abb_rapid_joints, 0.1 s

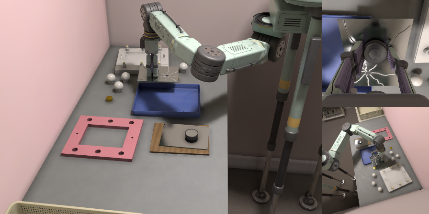R joints -58 98 78 113 -102 -97 -62, 670 4 90, 1 0 -100, 9 -100 0, 45. Torso joints 581. Base. Camera 433 1373 860, 12 -81 -57, -99 -14 -2
MoveAbsJ [-58.0,98.3,77.6,113.0,-102.0,-97.5,-61.6], vmax, fine, tool0;
g_MoveTo 45.1;
Set_torso [580.6];
Set_base [0.0,0.0,0.0];

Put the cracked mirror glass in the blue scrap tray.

MoveAbsJ [-66.2,97.1,76.8,116.7,-102.3,-98.1,-56.4], vmax, fine, tool0;
g_MoveTo 37.0;
Set_base [-0.1,0.0,0.0];
